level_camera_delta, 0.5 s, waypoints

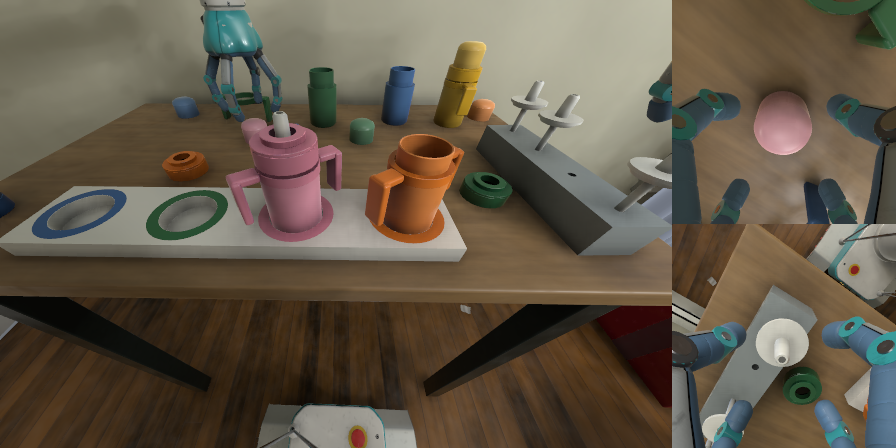R 297 57 176, 0 100 0, -98 0 22, 69, tips 0 -42 123, 41 0 123, 0 41 123, -42 0 123. L -158 136 442, 0 100 0, 9 0 100, 78, tips 0 45 123, 46 0 123, 0 -46 123, -46 0 123. Base. Camera 1001, 0 71 71, 100 0 0

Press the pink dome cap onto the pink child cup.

R500500500500500500501t500500500i500500500m500501500r500500500 L500509500500500500489t500493500i494500500m500506500r506500500
